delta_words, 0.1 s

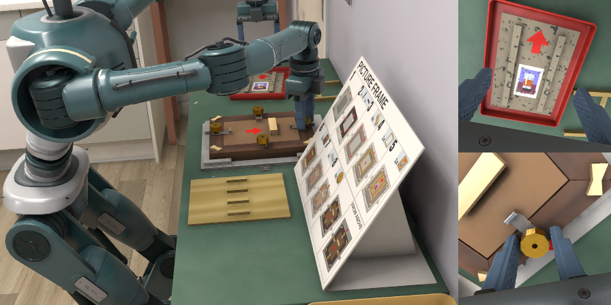R 134 610 1289, 0 100 0, 52 1 85, 35. L 47 540 1682, 1 100 0, 99 -1 -13, 91. Base. Camera 662, -4 47 88, 100 8 0

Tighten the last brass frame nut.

R left 1 away 1 tipaway 0 open 6 L right 0 B500500500
